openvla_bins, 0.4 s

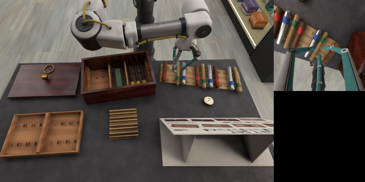R 201 -113 803, 2 53 85, -99 -12 10, 31, tips 0 -22 199, 19 11 200, -19 11 200. Base. Camera 1541, -2 -53 -85

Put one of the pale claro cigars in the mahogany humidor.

128 131 132 128 128 128 45 128 128 128 128 128 128 128 128 128 128 128 128
